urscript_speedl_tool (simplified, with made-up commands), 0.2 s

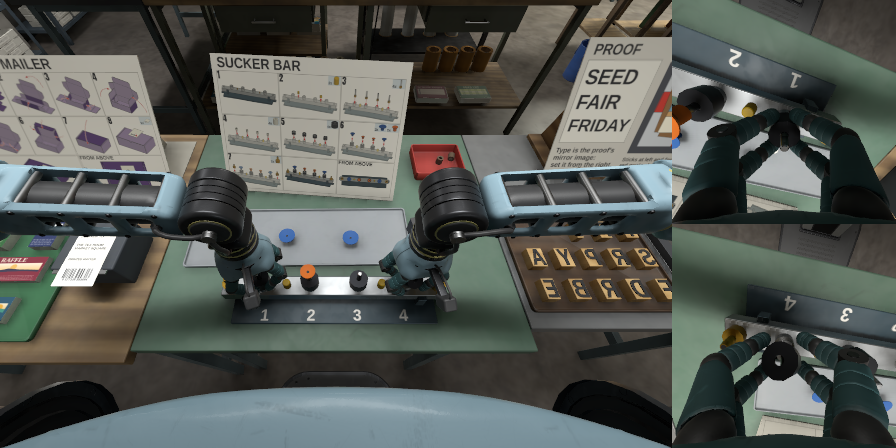R 132 477 187, 0 100 0, -98 0 -19, 26, tips 19 -21 131, 19 21 131, -19 20 131, -19 -20 131. L -138 478 187, 0 100 0, -95 0 -33, 9, tips 19 13 129, 19 -12 130, -19 -13 129, -19 13 130. Base. Head 0 57. Camera 560, 0 84 54, 100 0 0

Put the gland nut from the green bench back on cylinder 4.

right: speedl(in_tool([0.004, 0.000, -0.002, 0.00, 0.00, 0.00]), a=5)
right: rq_move(193)
right: set_thumb([0.000, 0.000, 0.000])
right: set_index([0.000, 0.000, 0.000])
right: set_middle([0.000, 0.000, 0.000])
right: set_ring([0.000, 0.000, 0.000])
left: speedl(in_tool([0.000, 0.000, -0.003, 0.00, -0.02, 0.00]), a=5)
left: rq_move(189)
left: set_thumb([-0.002, 0.024, 0.005])
left: set_index([0.000, -0.028, 0.005])
left: set_middle([0.000, -0.026, 0.005])
left: set_ring([0.000, 0.027, 0.006])
set_base([0.000, 0.000, 0.00])
set_head([0.00, 0.00])
